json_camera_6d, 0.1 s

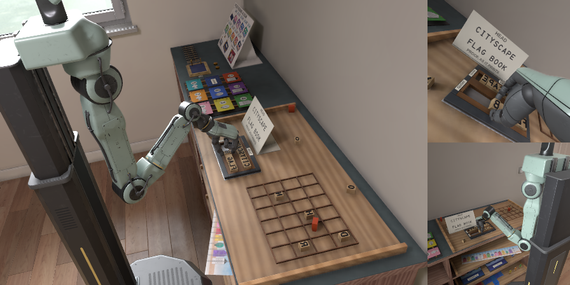R 57 35 1511, 12 80 59, 98 -20 8, 15, tips 19 31 148, 21 76 150, 9 54 76, -13 52 67. Base. Camera 1802, -12 -80 -58
{"arm": {"position": [0.057, 0.035, 1.511], "rotation": [-0.178, -0.567, 0.805, 0.977, -0.197, 0.077], "gripper": 0.015, "thumb": [0.019, 0.031, 0.148], "index": [0.021, 0.076, 0.150], "middle": [0.009, 0.054, 0.076], "ring": [-0.013, 0.052, 0.067]}, "base": [0.000, 0.000, 0.000]}

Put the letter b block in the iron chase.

{"arm": {"position": [0.057, 0.034, 1.510], "rotation": [-0.178, -0.566, 0.805, 0.978, -0.196, 0.078], "gripper": 0.024, "thumb": [0.019, 0.023, 0.148], "index": [0.019, 0.087, 0.150], "middle": [0.009, 0.053, 0.080], "ring": [-0.013, 0.050, 0.071]}, "base": [0.000, 0.000, 0.000]}
